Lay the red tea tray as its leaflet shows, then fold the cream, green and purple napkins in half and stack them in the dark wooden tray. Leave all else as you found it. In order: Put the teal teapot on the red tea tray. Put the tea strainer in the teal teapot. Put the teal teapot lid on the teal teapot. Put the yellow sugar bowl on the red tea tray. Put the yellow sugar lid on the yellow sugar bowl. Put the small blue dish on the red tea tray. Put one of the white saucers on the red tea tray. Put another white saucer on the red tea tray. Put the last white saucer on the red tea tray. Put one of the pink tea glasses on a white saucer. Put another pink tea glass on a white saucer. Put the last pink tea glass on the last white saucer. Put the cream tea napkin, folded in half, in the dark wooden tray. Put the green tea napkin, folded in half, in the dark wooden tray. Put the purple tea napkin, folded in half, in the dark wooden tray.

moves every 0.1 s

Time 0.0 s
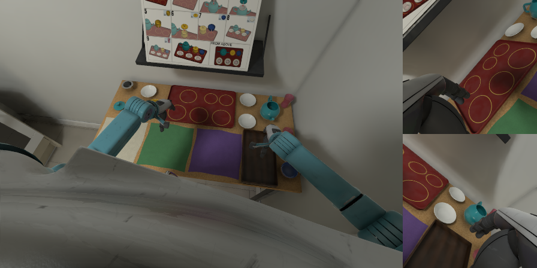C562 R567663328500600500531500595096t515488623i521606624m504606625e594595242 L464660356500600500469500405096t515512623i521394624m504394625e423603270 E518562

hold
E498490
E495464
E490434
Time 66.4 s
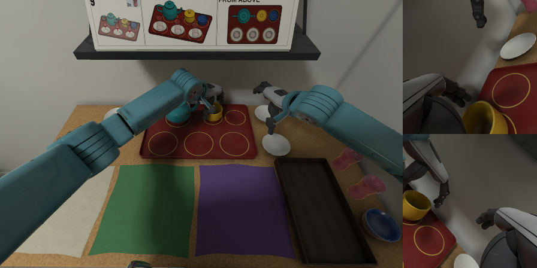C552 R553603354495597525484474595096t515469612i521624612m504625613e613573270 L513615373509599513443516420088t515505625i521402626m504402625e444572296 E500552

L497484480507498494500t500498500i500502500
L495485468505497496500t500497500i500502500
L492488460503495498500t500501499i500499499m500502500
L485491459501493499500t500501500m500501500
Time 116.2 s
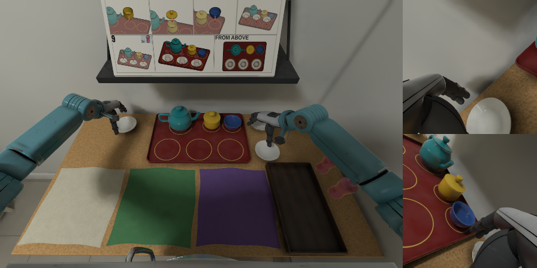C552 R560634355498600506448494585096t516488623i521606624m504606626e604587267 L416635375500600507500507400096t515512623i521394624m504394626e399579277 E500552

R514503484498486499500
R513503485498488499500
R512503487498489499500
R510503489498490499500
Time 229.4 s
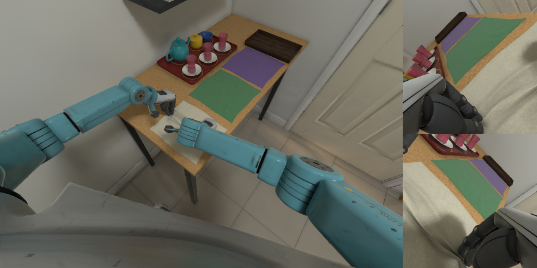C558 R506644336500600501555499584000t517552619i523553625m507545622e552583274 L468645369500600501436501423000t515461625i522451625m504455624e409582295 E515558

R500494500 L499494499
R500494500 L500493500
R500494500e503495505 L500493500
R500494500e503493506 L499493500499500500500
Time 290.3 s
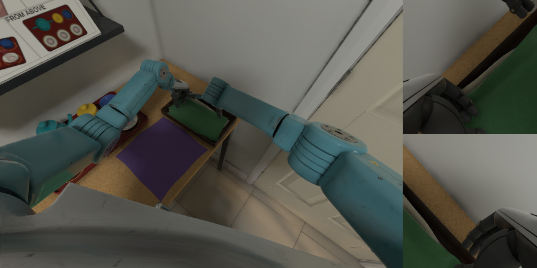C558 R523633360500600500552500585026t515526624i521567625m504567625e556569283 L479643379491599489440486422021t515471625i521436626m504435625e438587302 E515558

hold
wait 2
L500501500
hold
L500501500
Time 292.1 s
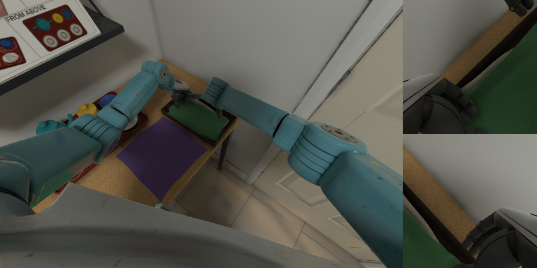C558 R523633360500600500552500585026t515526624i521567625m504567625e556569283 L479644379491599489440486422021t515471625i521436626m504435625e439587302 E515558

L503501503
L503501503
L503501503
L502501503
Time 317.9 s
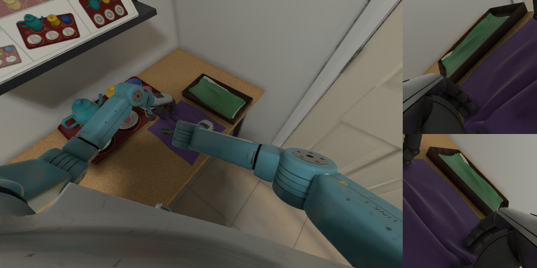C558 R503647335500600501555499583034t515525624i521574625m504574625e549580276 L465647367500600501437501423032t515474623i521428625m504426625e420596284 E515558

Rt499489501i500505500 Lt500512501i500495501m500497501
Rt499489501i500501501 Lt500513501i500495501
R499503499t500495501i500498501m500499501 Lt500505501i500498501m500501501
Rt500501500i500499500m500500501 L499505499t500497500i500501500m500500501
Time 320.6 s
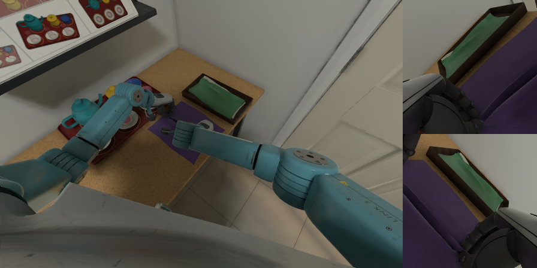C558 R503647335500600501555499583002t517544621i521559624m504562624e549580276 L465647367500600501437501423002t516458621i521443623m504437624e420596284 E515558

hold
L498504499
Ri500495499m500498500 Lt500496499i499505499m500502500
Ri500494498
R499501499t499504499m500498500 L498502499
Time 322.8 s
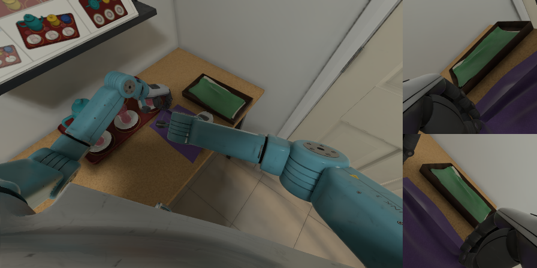C558 R503634335503600504554495584000t516545622i521557624m505556624e553577279 L465634367503600503437504423000t516458622i521444624m504441624e416595284 E515558

hold
R499503499
R499505498499501500500
R498506498499501501500
R498506498
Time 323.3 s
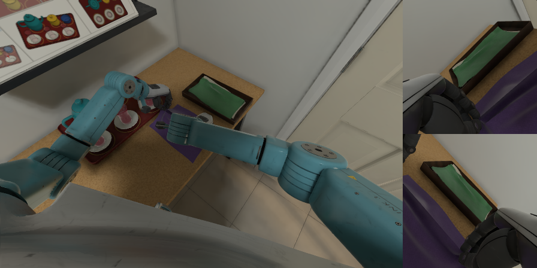C558 R502635334502600503555496584000t516545622i521557624m504556624e552577278 L465634367503600503437504423000t516458622i521444624m504441624e416595284 E515558

R498506498499500501500
R498505498
R498505498
R499505499
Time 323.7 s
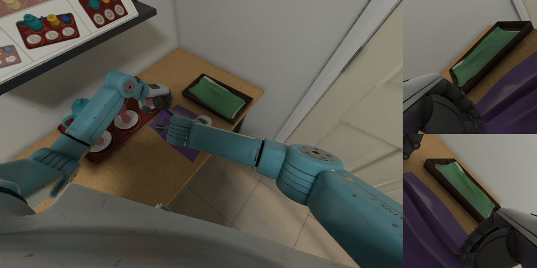C558 R501638333501600502555497584000t516545622i521557624m504556624e551578277 L465634367503600503437504423000t516458622i521444624m504441624e416595284 E515558

R499505499499501500500
R499504499i500493498
Rt500502499i500496499m500499500
R500501499t500494501i501500500m500503501
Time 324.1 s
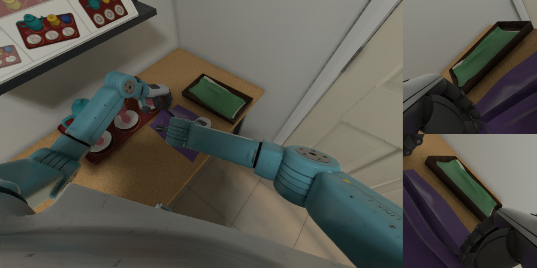C558 R501639333501600501556498583000t516544622i521557625m504556624e550579277 L465634367503600503437504423000t516458622i521444624m504441624e416595284 E515558

Rt499489502i500503501m500505502
Rt499489502i500504501
Rt499493501
Rt500496501i500503500m500502500
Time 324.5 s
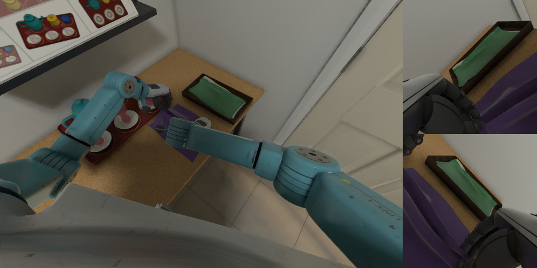C558 R501639333501600501556498583012t515533624i521561626m504561626e550579277 L465634367503600503437504423000t516458622i521444624m504441624e416595284 E515558

Rt500493500i500506500m500506500
hold
hold
hold
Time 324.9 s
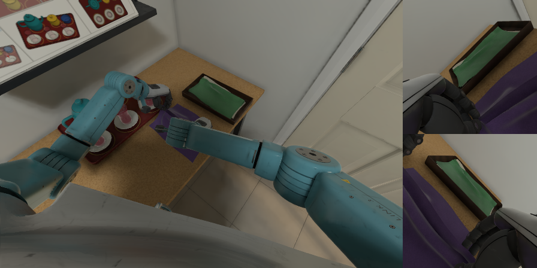C558 R501639333501600501556498583024t515527624i521566626m504566626e550579277 L465634367503600503437504423000t516458622i521444624m504441624e416595284 E515558

hold
Rt500498500i500503500m500503500
Rt500494500i500507500m500507500
Ri500506500
hold
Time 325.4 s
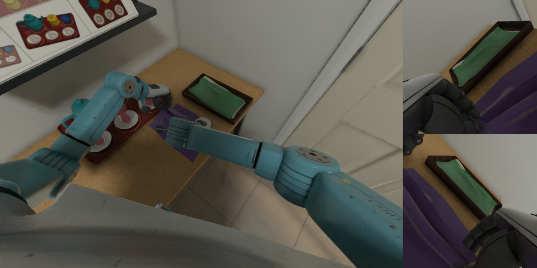C558 R501639333501600501556498583035t515522624i521572626m504572626e550579277 L465634367503600503437504423000t516458622i521444624m504441624e416595284 E515558

hold
hold
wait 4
R501500502500499501500t501497501i500503500m500502500
R501501503t501498501i500502500
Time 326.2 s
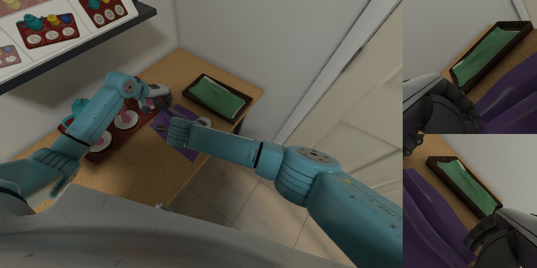C558 R501639333501600501555498583038t515520624i521574626m504574626e550579277 L465634367503600503437504423000t516458622i521444624m504441624e416595284 E515558

R501502503t500493500i500507500m500507500
R499503503t500490500i500510500m500510500
R499505502i500508500e497498501
R499506501501501500500e496498500
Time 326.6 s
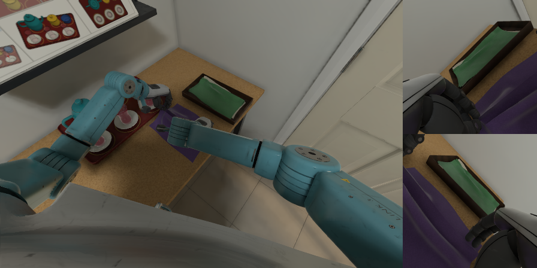C558 R501641334501600501555499583059t515510625i521584626m504584626e550579277 L465634367503600503437504423000t516458622i521444624m504441624e416595284 E515558

R500507501e496501499
R499507500501500499500
R500507500
R500506500
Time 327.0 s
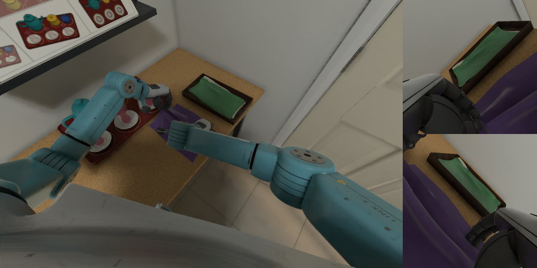C558 R501644335502600502555497583060t515509625i521584626m504585626e548579276 L465634367503600503437504423000t516458622i521444624m504441624e416595284 E515558

R500504500 L500499500
R500502500
R500501500
hold
hold
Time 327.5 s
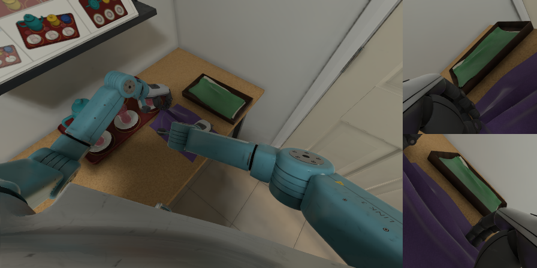C558 R501645335502600503555497583060t515509625i521584626m504585626e548579276 L465634367503600503437504423000t516458622i521444624m504441624e416595284 E515558

Rt500499500m500499500
R500500499501501500500t500504500i500496500m500495500
Rt500507500i500493500
R500501499501500499500t500510500i500495500m500495500
R500501500501500499500t500510500i500494500m500492500
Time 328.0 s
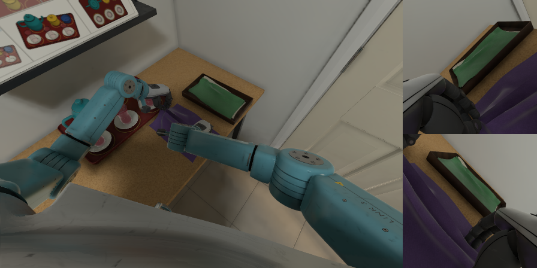C558 R501645334502600504556496583049t515515625i521578626m504580626e547580276 L465634367503600503437504423000t516458622i521444624m504441624e415595284 E515558

R499501500502500499500t500509500i500494500m500494500
R499500499502500499500t500505500i500492500m500493500
R500500499502500499500t500505500i500494500m500494500
R500501500502500499500t500505500i500494500m500494500
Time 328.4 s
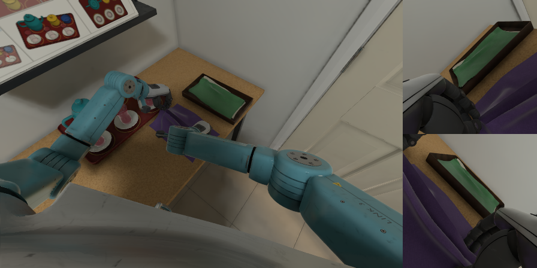C558 R501645334504600507556493582033t515523625i521571626m504571626e547580275 L465634367503600503437504423000t516458622i521444624m504441624e416595284 E515558

R500501500501500499500t500503499i500497499m500497499
Rt500507498i500495499m500497499
Rt501512497i500492498m500496498
Rt501514497i500490498m500495499
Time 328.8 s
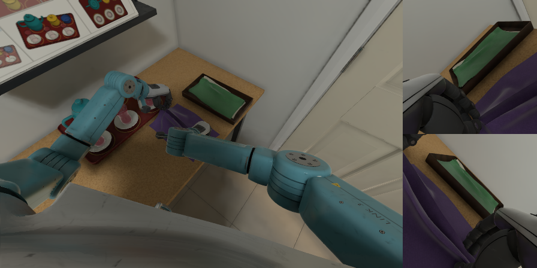C558 R501646334504600508556491582019t516531623i521564625m504566625e546580275 L465634367503600503437504423000t516458622i521444624m504441624e416595284 E515558

Rt501510497m500496499
Rt500506498m500497499
Rt499500500i500500501m500498500
Rt499496502i500502501m500500501
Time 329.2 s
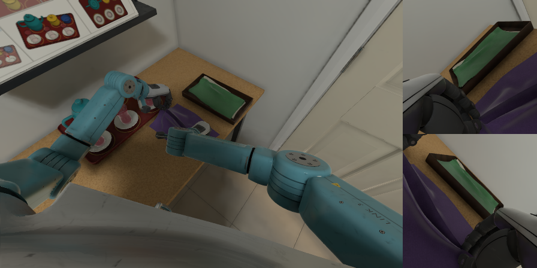C558 R501646334504600508556491582004t516541621i521557623m504562624e546580275 L465634367503600503437504423000t516458622i521444624m504441624e416595284 E515558

Rt499495502
Rt500496502m500500501
Rt500497501i500501500
Ri500501501
R500500500501500499500t500504499i500498500m500498499
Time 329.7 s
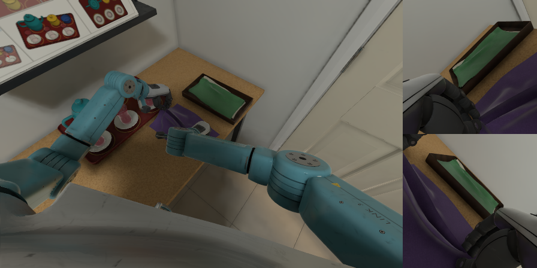C558 R501646334504600508556491582010t515535623i521560624m504562625e546580275 L465634367503600503437504423000t516458622i521444624m504441624e415595284 E515558

R499500499t501509498i500494499m500496499
R499500499501500498500t501510497i499493498e497504496
R500500500502499498500t501508497i499494498m500496499e497506494
R500501500
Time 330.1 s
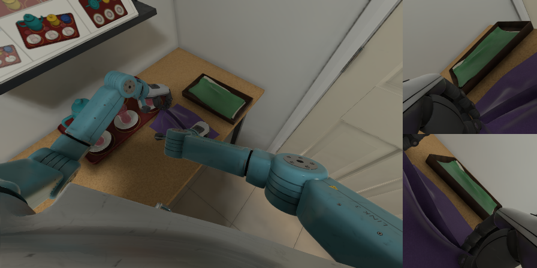C558 R501645334507599510555488583000t516541622i520556624m504558624e545582274 L465634367503600503437504423000t516458622i521444624m504441624e416595284 E515558

Rt501506498
hold
Ri500495499
Rt501507498m500498500
Ri500494498
hold
Rt501508497i500493497m500498499
Ri500493498
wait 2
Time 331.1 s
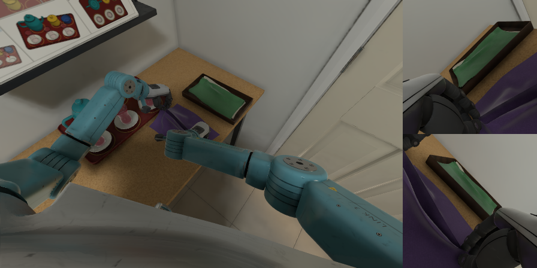C558 R501646334507599510555488583000t516542622i521555625m504556624e545582273 L465634367503600503437504423000t516458622i521444624m504441624e416595284 E515558

R500498500m500498499
R500495500
R501493500499501501500
R501492500
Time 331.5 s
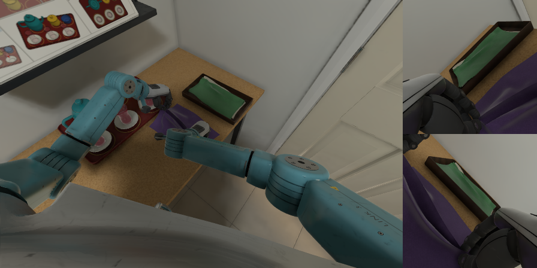C558 R501644334507599510555488583000t516541622i521555625m504556624e546582274 L465634367503600503437504423000t516458622i521444624m504441624e416595284 E515558

R501491500
R501489500499500500500
R502489500499500501500
R502489500499500501500
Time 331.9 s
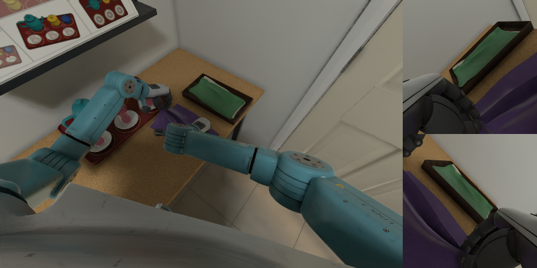C558 R501640334505599508556490582000t516542622i521555625m504556624e549581275 L465634367503600503437504423000t516458622i521444624m504441624e416595284 E515558

R502489501498500501500
R502489501
R501491500499499500500
R501493500499499500500
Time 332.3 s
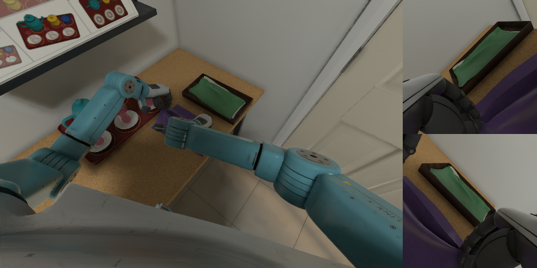C558 R502636334504600507556492583000t516542622i521555625m504556624e551580276 L465634367503600503437504423000t516458622i521444624m504441624e416595284 E515558

R501495500
hold
hold
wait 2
R500496500 L500496500
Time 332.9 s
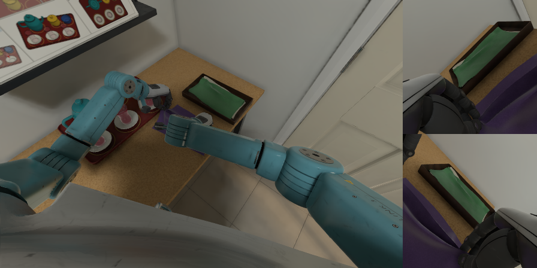C558 R502634334504600506555493583000t516542622i521555625m504556624e551579277 L465634367503600503437504423000t516458622i521444624m504441624e416595284 E515558

R500492500501500500500 L500491500501500499500
R500489500 L500487501502499499500
R500487499501499499500 L500486500502499499500
R500486499501499499500e504494506 L500485500502500498500
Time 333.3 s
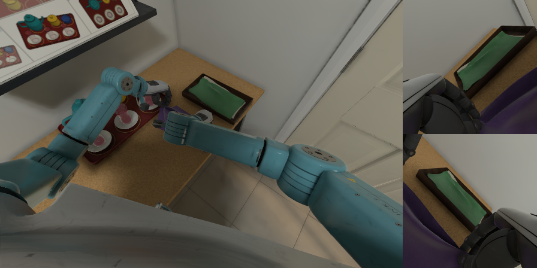C558 R502629334505600507555491583000t516542622i521555625m504556624e552578277 L465629367504600506438507422000t516458622i521444624m504441624e414594284 E515558

R500486500501500499500e503493506 L500484500
R500487501501500499500 L500484500501499499500
R500487500501499499500 L500484500502499499500
R500488499502499499500 L500486500502500499500
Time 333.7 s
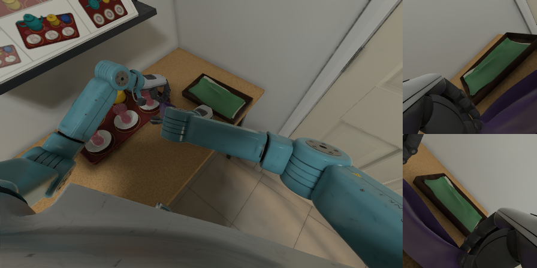C558 R502623334506599509554489584000t516542622i521555625m504556624e553576279 L465622367506599508438510422000t516458622i521444624m504441624e413593284 E515558

R501489499 L500488500501500499500
R500490500 L500489500501499498500
R500491500 L500490501
R500493500501499499500 L500491500501500499500
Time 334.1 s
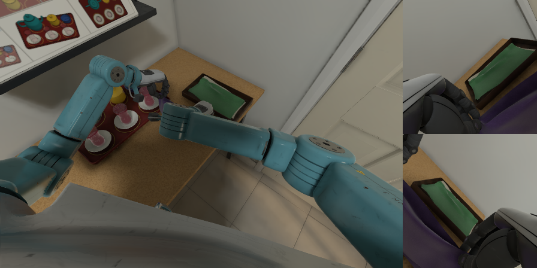C558 R502619334506599511553488584000t516542622i521555625m504556624e554575280 L465617367508599510439513422000t516458622i521444624m504441624e412593284 E515558

R500494500 L500492500
R500496500 L500496500501500500500
hold
hold
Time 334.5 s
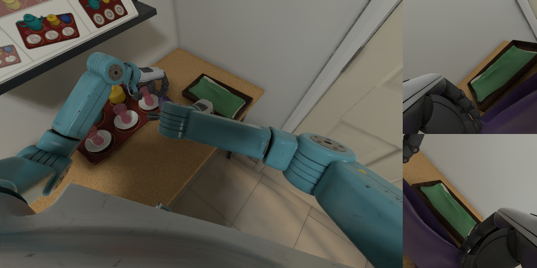C558 R502617334507599512553486584000t516542622i521555625m504556624e554574281 L465615367508599511439514422000t516458622i521444624m504441624e412592284 E515558

hold
hold
hold
hold
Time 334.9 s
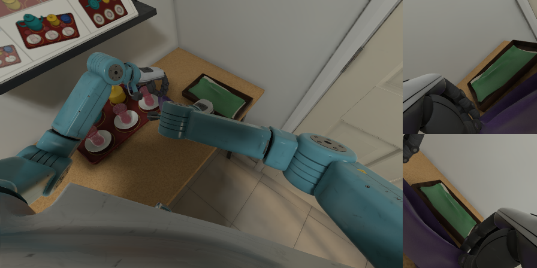C558 R502617334507599512553486584000t516542622i521555625m504556624e554574281 L465615367508599511439514422000t516458622i521444624m504441624e412592284 E515558

hold
hold
hold
hold
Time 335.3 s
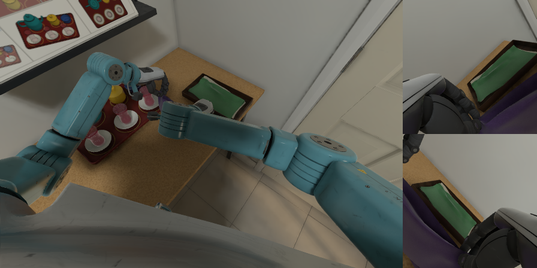C558 R502617334507599512553486584000t516542622i521555625m504556624e554574281 L465615367508599511439514422000t516458622i521444624m504441624e412592284 E515558

hold
hold
hold
B503499500
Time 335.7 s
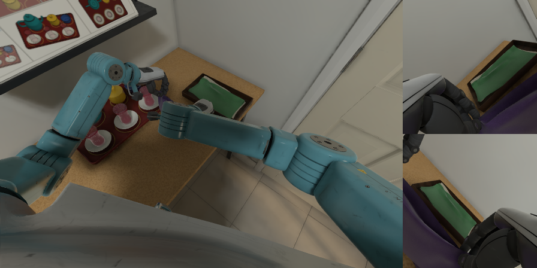C558 R502617334507599512553486584000t516542622i521555625m504556624e554574281 L465615367508599511439514422000t516458622i521444624m504441624e412592284 E515558

B512495500
B526489500
B539484500
B546481500
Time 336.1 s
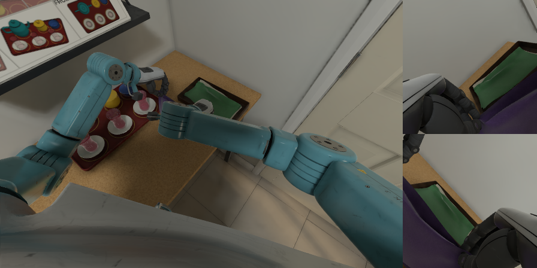C558 R502617334507599512553486584000t516542622i521555625m504556624e554574281 L465615367509599511439514422000t516458622i521444624m504441624e412592285 E515558

B548480500
B544482500
B535486500
B522491500
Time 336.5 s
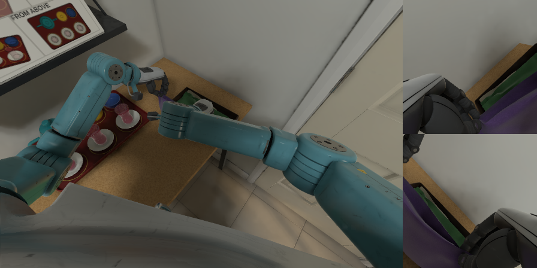C558 R502617334507599511553487584000t516542622i521555625m504556624e554574280 L465615367508599511439514422000t516458622i521444624m504441624e411592284 E515558

B508497500
hold
hold
hold
